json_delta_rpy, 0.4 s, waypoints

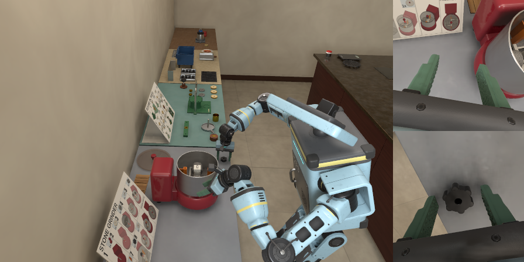R 411 -409 20, 1 1 -100, 100 -10 1, 62. L 553 130 283, 66 -28 -70, -39 -92 0, 54. Base. Camera 586 1051 1197, 0 -83 -56, -100 -2 2

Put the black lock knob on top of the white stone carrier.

{"right": {"position": {"x": -0.6, "y": -0.1, "z": -0.5}, "rotation": {"roll": 0.1, "pitch": -0.1, "yaw": 0.0}, "grip": 0.20}, "left": {"position": {"x": -0.4, "y": -0.1, "z": 0.5}}, "base": {"forward": 0.1, "left": -0.1, "turn_left": 0.0}}
